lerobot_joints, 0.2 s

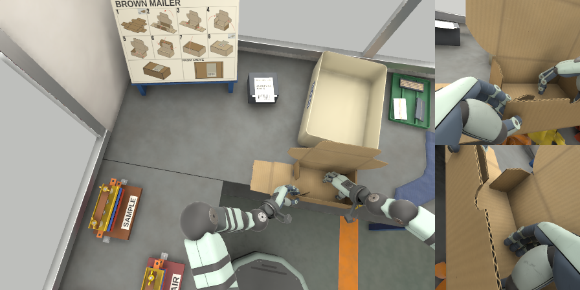R joints 94 36 66 96 33 11 -73, 547 -92 834, 1 0 -100, 76 65 0, 58, tips 13 5 104, 17 75 105, 3 76 105, -10 76 102. L joints 105 31 21 116 -37 30 -15, 485 44 867, 8 -85 -52, -99 -12 5, 10, tips 13 -32 102, 18 -55 104, 3 -55 104, -11 -55 102. Torso joints 709. Base. Camera 304 302 1827, 32 6 -94, 17 -98 0
{"right_j1.pos": 94.5, "right_j2.pos": 35.5, "right_j3.pos": 66.4, "right_j4.pos": 95.9, "right_j5.pos": 33.4, "right_j6.pos": 10.7, "right_j7.pos": -73.5, "right_grip.pos": 72, "right_thumb_x.pos": 12.9, "right_thumb_y.pos": 5.3, "right_thumb_z.pos": 104.2, "right_index_x.pos": 16.9, "right_index_y.pos": 75.3, "right_index_z.pos": 105.2, "right_middle_x.pos": 2.7, "right_middle_y.pos": 76.0, "right_middle_z.pos": 104.6, "right_ring_x.pos": -10.3, "right_ring_y.pos": 76.0, "right_ring_z.pos": 102.4, "left_j1.pos": 104.6, "left_j2.pos": 30.7, "left_j3.pos": 21.3, "left_j4.pos": 116.1, "left_j5.pos": -36.8, "left_j6.pos": 29.9, "left_j7.pos": -14.6, "left_grip.pos": 12, "left_thumb_x.pos": 12.8, "left_thumb_y.pos": -32.4, "left_thumb_z.pos": 102.0, "left_index_x.pos": 17.6, "left_index_y.pos": -54.5, "left_index_z.pos": 103.7, "left_middle_x.pos": 2.8, "left_middle_y.pos": -54.5, "left_middle_z.pos": 103.8, "left_ring_x.pos": -10.6, "left_ring_y.pos": -55.2, "left_ring_z.pos": 101.8, "t1.pos": 709.0, "forward.pos": 0.0, "left.pos": 0.0, "turn_left.pos": 0.0}

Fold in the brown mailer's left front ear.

{"right_j1.pos": 93.8, "right_j2.pos": 35.6, "right_j3.pos": 66.0, "right_j4.pos": 95.8, "right_j5.pos": 32.9, "right_j6.pos": 10.8, "right_j7.pos": -74.1, "right_grip.pos": 72, "right_thumb_x.pos": 12.3, "right_thumb_y.pos": 4.7, "right_thumb_z.pos": 104.6, "right_index_x.pos": 17.4, "right_index_y.pos": 74.3, "right_index_z.pos": 105.3, "right_middle_x.pos": 3.2, "right_middle_y.pos": 75.2, "right_middle_z.pos": 105.3, "right_ring_x.pos": -10.3, "right_ring_y.pos": 76.1, "right_ring_z.pos": 102.4, "left_j1.pos": 109.0, "left_j2.pos": 34.5, "left_j3.pos": 17.4, "left_j4.pos": 118.2, "left_j5.pos": -35.6, "left_j6.pos": 26.6, "left_j7.pos": -15.6, "left_grip.pos": 13, "left_thumb_x.pos": 13.1, "left_thumb_y.pos": -33.9, "left_thumb_z.pos": 101.3, "left_index_x.pos": 16.6, "left_index_y.pos": -56.5, "left_index_z.pos": 103.7, "left_middle_x.pos": 2.9, "left_middle_y.pos": -55.8, "left_middle_z.pos": 103.5, "left_ring_x.pos": -10.6, "left_ring_y.pos": -58.2, "left_ring_z.pos": 101.8, "t1.pos": 708.5, "forward.pos": 0.0, "left.pos": 0.1, "turn_left.pos": 0.0}
